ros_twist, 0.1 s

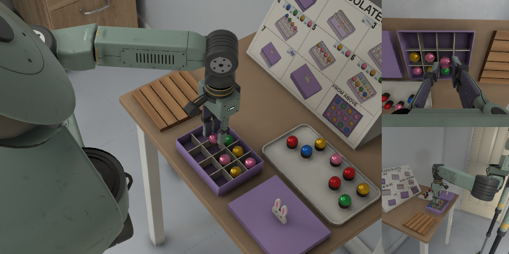R 605 159 76, 0 0 -100, -1 100 0, 25. Base. Camera 99 -472 1054, 36 53 -76, 82 -57 0

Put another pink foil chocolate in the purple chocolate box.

twist: {linear: {x: -0.004, y: 0.003, z: -0.056}, angular: {x: 0.00, y: 0.00, z: 0.00}}
gripper: {position: 0.023}
cmd_vel: {linear: {x: 0.000, y: 0.000}, angular: {z: 0.00}}
